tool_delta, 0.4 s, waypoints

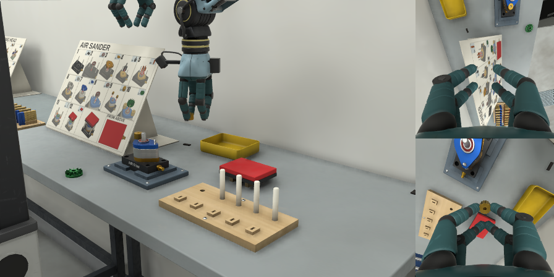R -26 235 960, 0 100 0, 26 0 97, 14, tips 18 -15 131, 19 16 131, -19 6 130, -19 -5 130. L -194 44 1183, 0 100 0, -78 0 -63, 26, tips 19 21 131, 19 -21 131, -19 -21 131, -19 21 131. Base. Camera 1258, 0 29 96, 100 1 0

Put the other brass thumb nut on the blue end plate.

R550484491500500441486t500510496i500483493m500486493r500514493 L500500500500500500499t500499500i500500500m500500500r500499500 B500500500
